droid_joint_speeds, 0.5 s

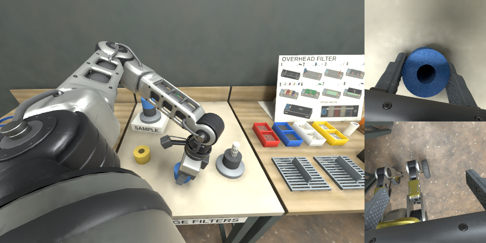R joints -16 125 42 121 -50 90 -131, 315 -252 1110, 0 0 -100, 0 -100 0, 110. L joints 100 65 -125 134 -100 85 17, 260 292 838, -19 23 -95, 78 63 0, 53. Torso joints 380. Base. Head 53 38. Camera 92 69 1266, 47 63 -62, 80 -60 0

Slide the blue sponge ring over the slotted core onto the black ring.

[0.00, 0.00, 0.00, 0.00, 0.00, 0.00, 0.00, 0.00, 0.29, 0.00, 0.27, 0.03, 0.42, 0.31, -0.14, 0.52, 0.000, 0.000, 0.000, 0.000, 0.00, 0.00]
